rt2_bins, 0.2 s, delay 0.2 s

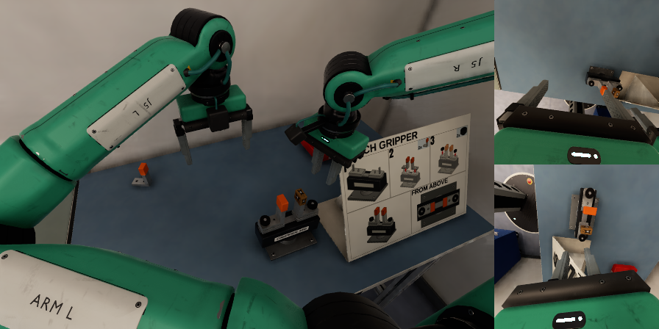R 431 236 258, 3 -2 -100, 68 73 0, 30. L 410 455 317, 0 -1 -100, 50 -87 0, 110. Base. Camera 40 334 648, 71 12 -70, 15 -99 -2

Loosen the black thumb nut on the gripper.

0 135 128 110 125 129 66 186 128 128 128 128 128 128 0 128 128 128
